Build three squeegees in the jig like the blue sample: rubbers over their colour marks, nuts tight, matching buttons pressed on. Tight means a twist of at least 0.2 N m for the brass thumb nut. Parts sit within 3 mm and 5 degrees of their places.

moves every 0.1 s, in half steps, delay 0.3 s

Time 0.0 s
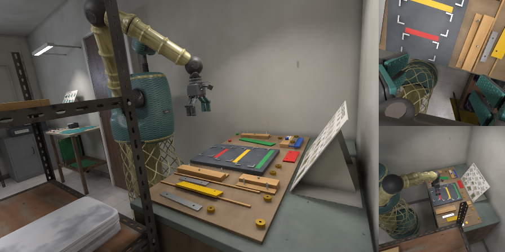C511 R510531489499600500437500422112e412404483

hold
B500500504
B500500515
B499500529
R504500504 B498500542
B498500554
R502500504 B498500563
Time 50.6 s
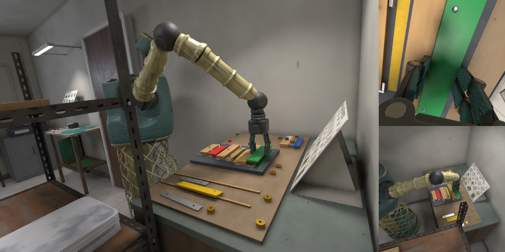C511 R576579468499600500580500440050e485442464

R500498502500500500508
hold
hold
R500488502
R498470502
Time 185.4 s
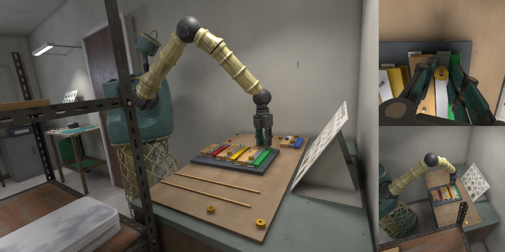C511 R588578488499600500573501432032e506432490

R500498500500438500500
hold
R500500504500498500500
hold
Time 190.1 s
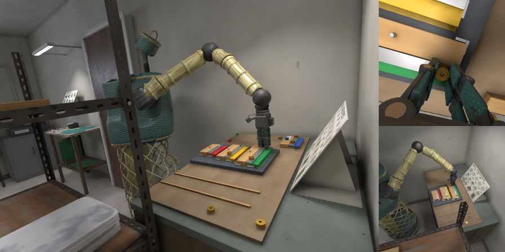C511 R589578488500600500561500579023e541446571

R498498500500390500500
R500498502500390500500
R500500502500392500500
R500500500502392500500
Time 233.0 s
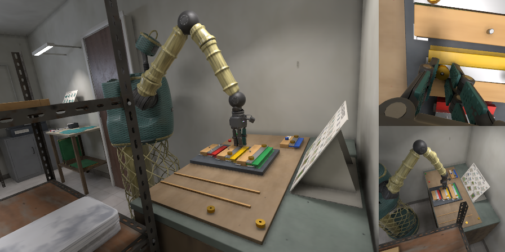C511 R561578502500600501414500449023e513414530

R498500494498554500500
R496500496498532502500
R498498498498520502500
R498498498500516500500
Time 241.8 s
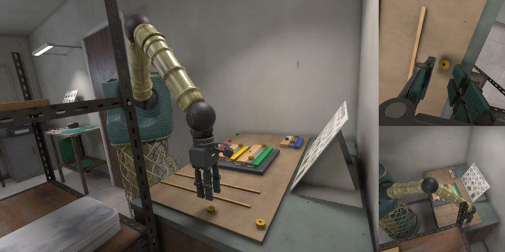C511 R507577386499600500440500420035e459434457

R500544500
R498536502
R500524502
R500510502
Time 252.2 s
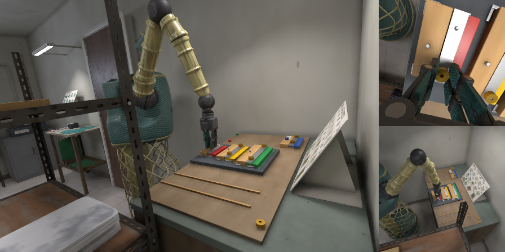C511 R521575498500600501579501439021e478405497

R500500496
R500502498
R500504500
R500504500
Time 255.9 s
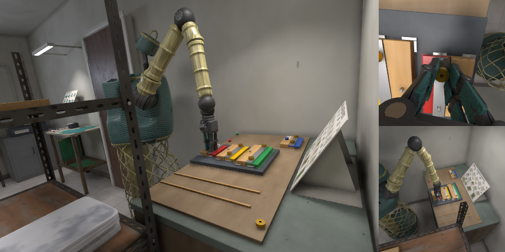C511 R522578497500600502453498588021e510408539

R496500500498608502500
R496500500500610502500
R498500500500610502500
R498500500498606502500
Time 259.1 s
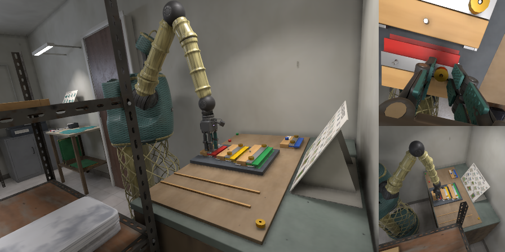C511 R521578497499600501452500412032e492404513

R500498502500392498500
R498498500500392500500
R498500500498400500500
R500500500500438498500
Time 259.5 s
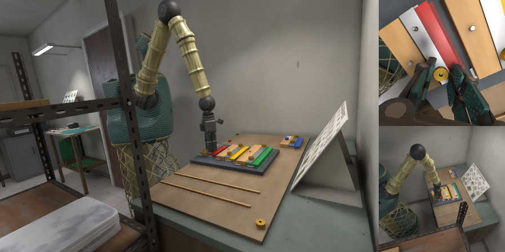C511 R521577497500600501533501406032e486405504

hold
R500498502
hold
hold
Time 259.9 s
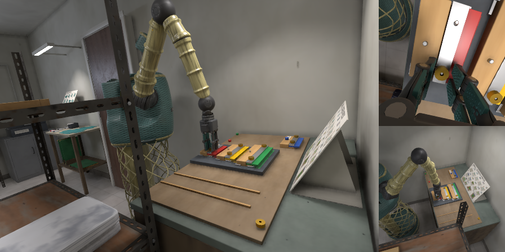C511 R521578497500600500580500440032e481406498

hold
R500500500500546500468
R500500500500592502500
R502498502500608502500
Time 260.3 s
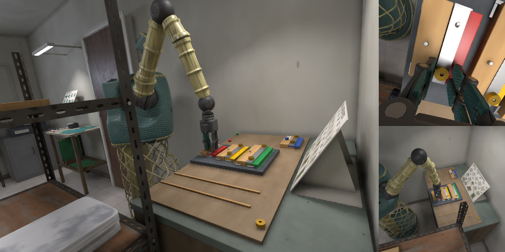C511 R521577497500600500580500439032e481406498

R500498502498608500500
R500498500498608500500
R500498500500608500500
R502498500500608500500
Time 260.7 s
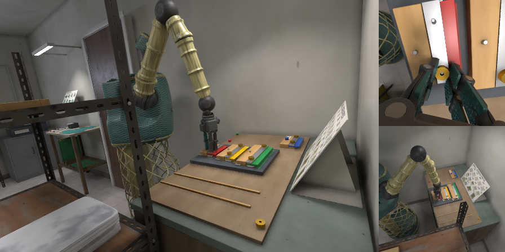C511 R521578497499600500526501403023e488404508

R500498498500610500500
R500498498500610500500
R500498498498608500500
R500500498498608502500
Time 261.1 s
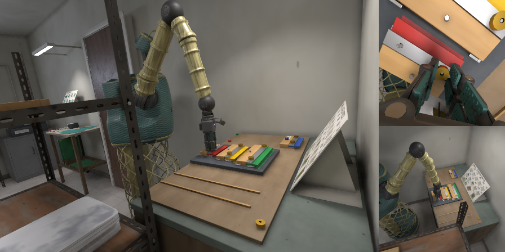C511 R521578497499600501446500416023e494404515

R500500496500608502500
R498500496498608500500
R498500496498608500500
R496500496498608502500
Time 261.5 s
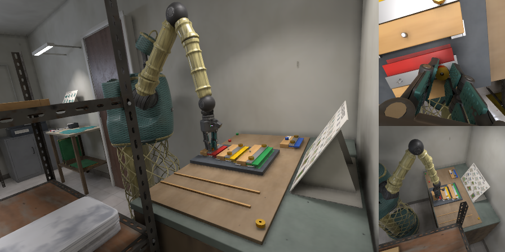C511 R522578498499600501401499483023e499404523

R496500496500608502500
R496500498500608502500
R496500496498608502500
R496500498498608504500
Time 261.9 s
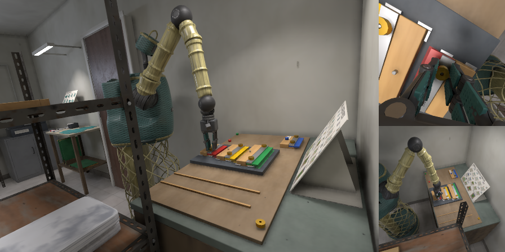C511 R522578498500600502421499561023e505406533

R496500498498608502500
R496500498498608502500
R496500498500608502500
R496500498500610502500
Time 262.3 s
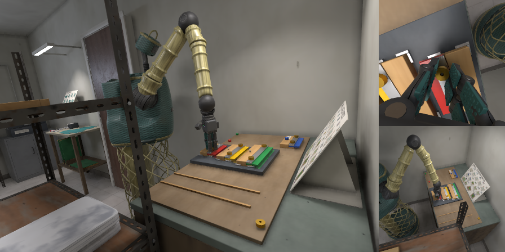C511 R522578497500600501492499600023e515411549

R496500500498608502500
R496500500498606502500
R496500500500600502500
R496500500500564502500
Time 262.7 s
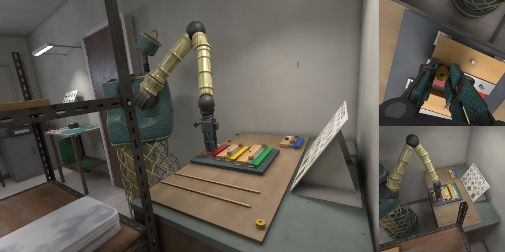C511 R522578497501600501569498572023e524420564

hold
R496498500500504500500
hold
R498498500500494500510
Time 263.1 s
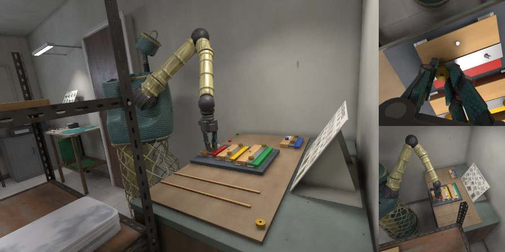C511 R522578497500600500597500522023e528425571

R498500500500458500509e493490487
R498500500500418500500
R498498500500398500500
R498498500500392500500
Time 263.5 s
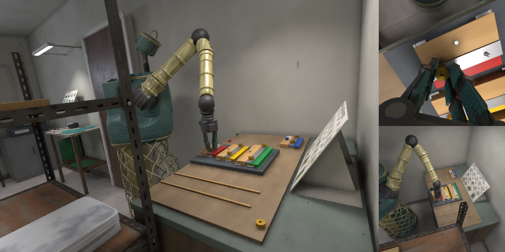C511 R522578497500600500596500527028e527424570

R500500500500390500500
R500500500500392500500
R500498502500392500500
R500498502500392500500
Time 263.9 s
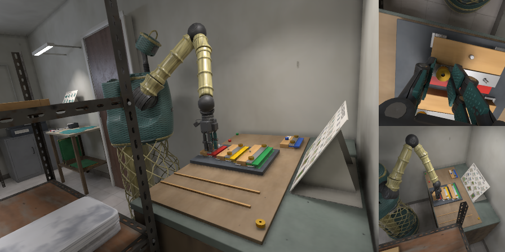C511 R521578497500600500550500587032e520415557

R500500500500392500500
R500500500500392500500
R500500500500392500500
R500498500500392500500
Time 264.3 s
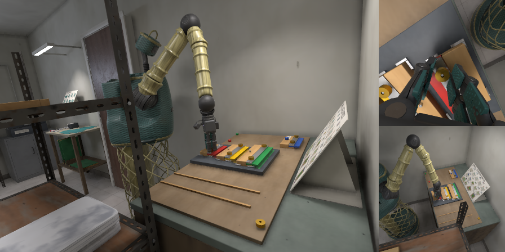C511 R521578497500600501470499595032e510408541

R500498502500392500500
R500500502500392500500
R500500502500392500500
R500500500500392500500
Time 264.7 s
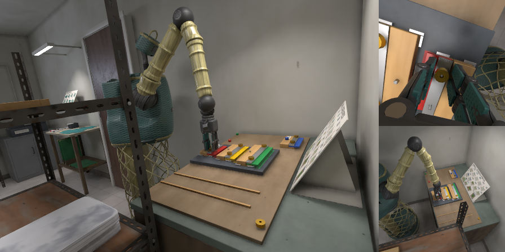C511 R521578497500600501409499542032e502405528

R500498500500392500500
R500498500500392500500
R500500500500392500500
R500500502500392500500
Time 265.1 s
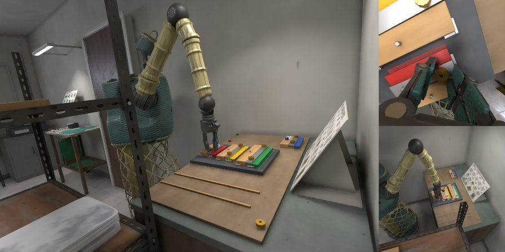C511 R521578497499600501408500461032e496404519

R500500502500392500500
R498500502500394500500
R498500500500394500500
R500498500500392498500
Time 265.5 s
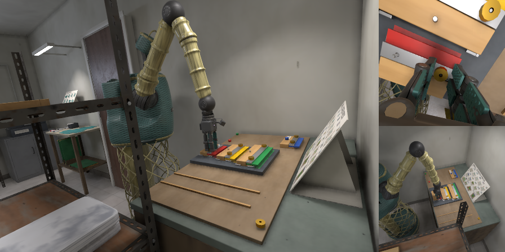C511 R521578497499600500468500405032e491404512

R502498500500392498500
R500500502500396500500
R500500502500430500500
R500500500500472500500
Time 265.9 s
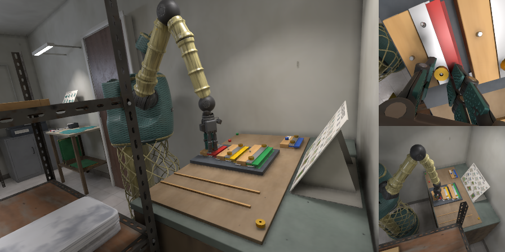C511 R521578497500600500548500412032e485405503

hold
R500498502
hold
hold
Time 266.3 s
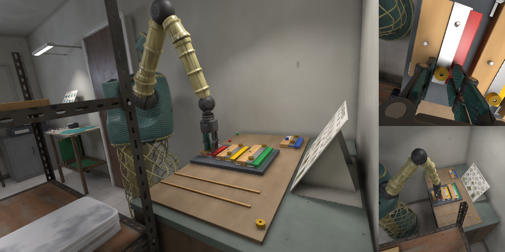C511 R521578497499600501580501440032e482406498

R500500500500546500468
R500500500500594500500
R500498502498608500500
R500498500498608500500
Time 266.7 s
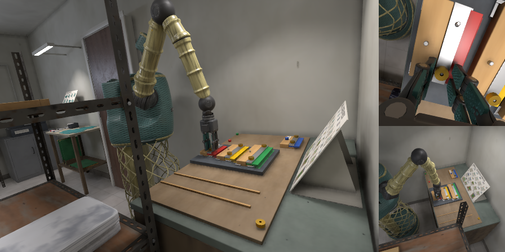C511 R521578497499600501577501436032e483406500

R498500500500610500500
R498498500500610500500
R498498498500608502500
R498498498500608502500
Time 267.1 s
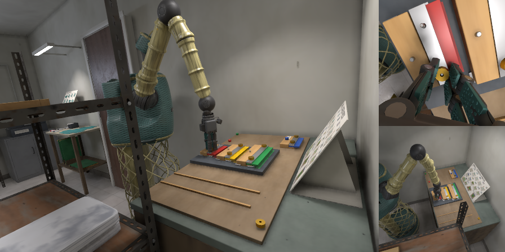C511 R521578497500600500506500400021e490404510

R498498498500608502500
R498498498498608502500
R498498498498610502500
R498498498498610502500
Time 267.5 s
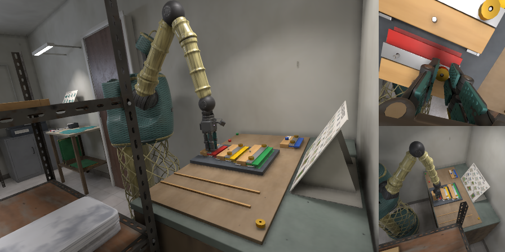C511 R521578497500600501430500429021e495404517

R498500498500608502500
R498500498500608502500
R496498498498608502500
R496498498498608502500
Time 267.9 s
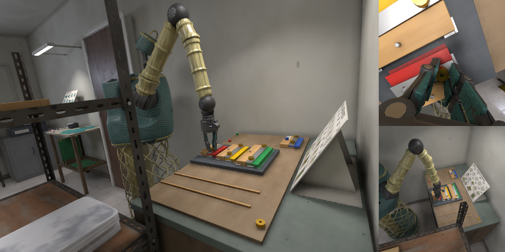C511 R522578497499600502401499514021e501405526

R496500500498610502500
R496500498498610502500
R498500498498608502500
R498500498498608502500
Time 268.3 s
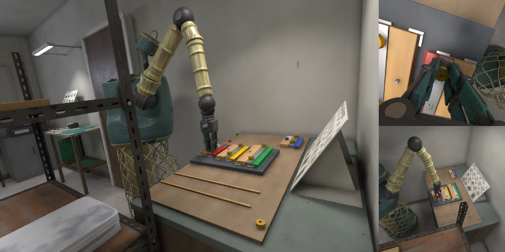C511 R522578497500600502435499576021e508407537

R496498498498608502500
R496498498500608502500
R496500498500610502500
R498500498498610502500
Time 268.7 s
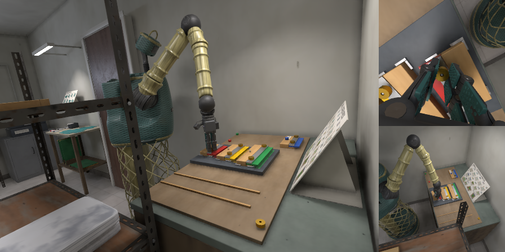C511 R522578497500600501513499599021e518414554

R498500500498606502500
R498500500498600502500e529540556
R496498498500564502500
R496498498500522502500
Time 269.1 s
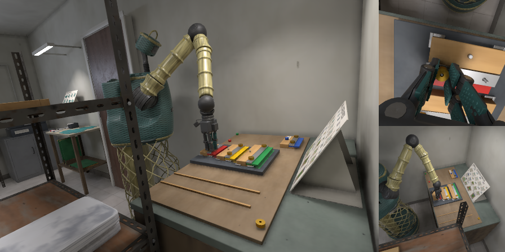C511 R522578497501600501582499557021e526422567

hold
hold
R500500500500500500500
hold
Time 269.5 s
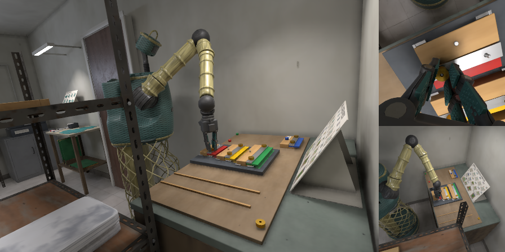C511 R522578497500600501598499522021e528425571

R498498500
hold
R500500500500500500500
hold
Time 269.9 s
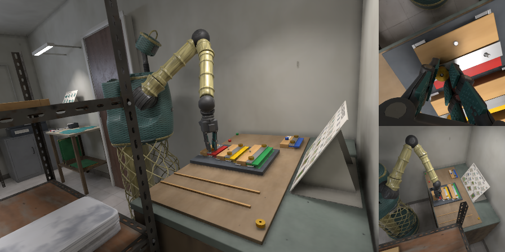C511 R522578497500600501598499521021e528425571

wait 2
R498500500500462500511e474462452
R496498500498424500500e458444425
R496498498500408500500
R498498500500398500500
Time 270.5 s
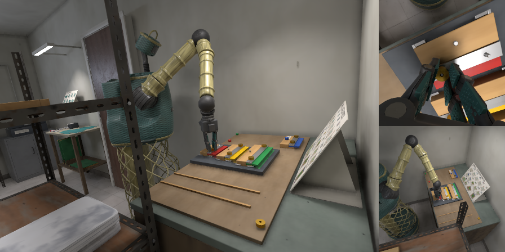C511 R522578497500600501597500525021e526422567

R502500502500392500500
R500500500500392500500
R500498500500392500500
R500498500500392500500
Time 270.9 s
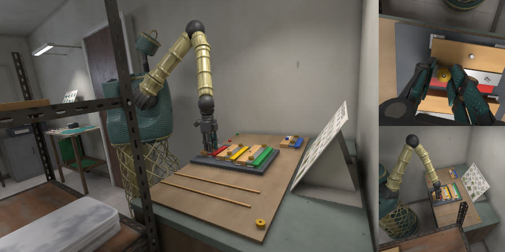C511 R521578497500600500555500583032e517413552

R500498502500392500500
R500500502502392500500
R500500500502392500500
R500500500500392500500
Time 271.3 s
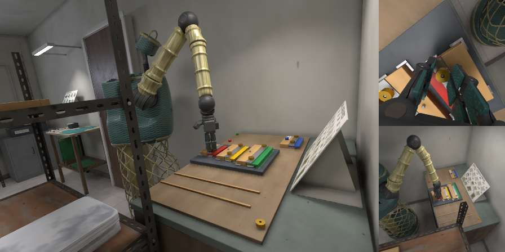C511 R521578497500600501476499597032e508407537

R500498502500394500500
R500498502500398500500
R500500500500400498500
R500500500500398498500
